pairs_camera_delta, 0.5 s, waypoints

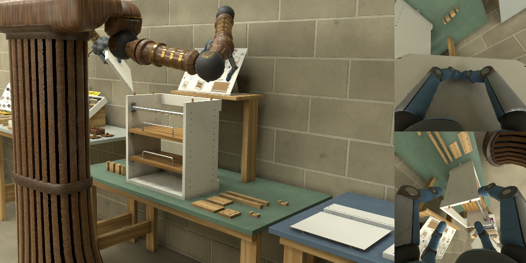R 81 -272 2115, -14 82 56, -89 -36 29, 120, tips 0 -70 179, 70 0 179, 0 70 179, -69 0 179. L -504 -430 2809, 59 71 38, -68 19 70, 20, tips 0 17 175, 14 5 174, -5 -23 180, -20 -8 177. Base. Camera 726, 2 -99 -16

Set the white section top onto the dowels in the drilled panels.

R: position x=+1 y=+0 z=-1 rotation rx=+0.1 ry=+0.0 rz=+0.0 grip=+1 thumb thumb_x=+0 thumb_y=+0 thumb_z=+0 index index_x=+0 index_y=+0 index_z=+0 middle middle_x=+0 middle_y=+0 middle_z=+0 ring ring_x=+0 ring_y=+0 ring_z=+0 | L: position x=+89 y=-21 z=-80 rotation rx=+1.6 ry=-14.1 rz=-16.0 grip=-15 thumb thumb_x=+0 thumb_y=-16 thumb_z=-10 index index_x=-22 index_y=-9 index_z=-15 middle middle_x=+6 middle_y=+13 middle_z=-6 ring ring_x=+29 ring_y=+14 ring_z=-20 | base forward=+0 left=+0 turn_left=+0.0
